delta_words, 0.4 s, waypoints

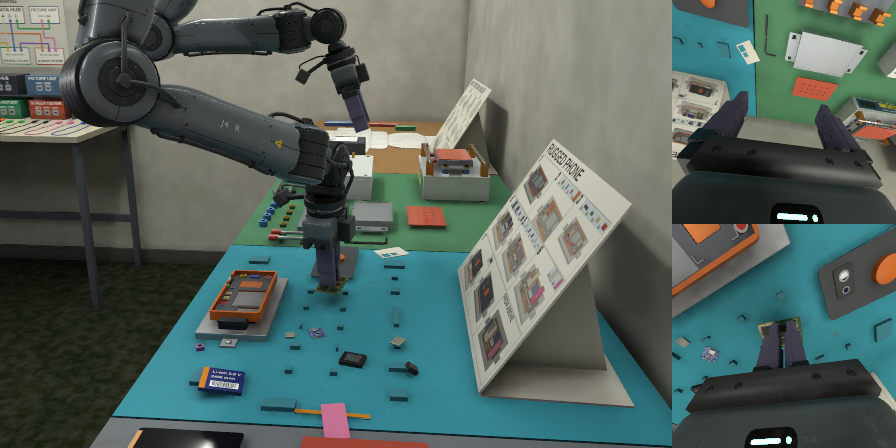R -8 416 984, 5 99 13, 35 -14 93, 10. L 56 202 1327, 34 94 -3, 7 0 100, 94. Base. Camera 458, 0 31 95, 100 -1 0

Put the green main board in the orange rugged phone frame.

R left 15 up 22 tipnear 1 ccw 11 tipright 1 close 10 L right 0 B500500500
